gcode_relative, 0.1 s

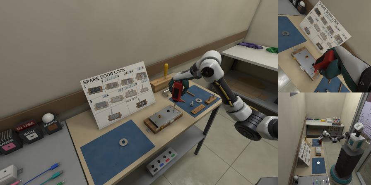R 531 -338 1013, 1 3 -100, 100 9 1, 35, tips 15 21 124, 24 71 125, 5 72 126, -10 43 56, -22 42 50. Base. Camera 316 220 1452, 52 -60 -61, -77 -64 -3

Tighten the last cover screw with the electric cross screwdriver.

G91 G1 X8.9 Y19.7 Z0.1 A0.2 B-0.2 C-1.0 S20.0
M100 (thumb) -1.6 0.0 0.0
